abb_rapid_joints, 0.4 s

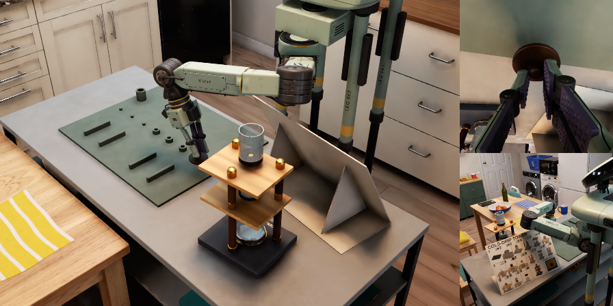R joints -37 109 89 114 76 105 10, 629 -73 891, -3 37 -93, -100 -7 0, 17. Torso joints 614. Base. Camera 1573 860 1828, -62 -53 -58, -65 76 -1
MoveAbsJ [-37.1,108.9,88.8,114.2,75.7,105.0,10.1], vmax, fine, tool0;
g_MoveTo 16.5;
Set_torso [613.8];
Set_base [0.0,0.0,0.0];

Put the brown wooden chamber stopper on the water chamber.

MoveAbsJ [-42.4,112.7,82.8,105.9,78.3,109.0,33.8], vmax, fine, tool0;
g_MoveTo 8.5;
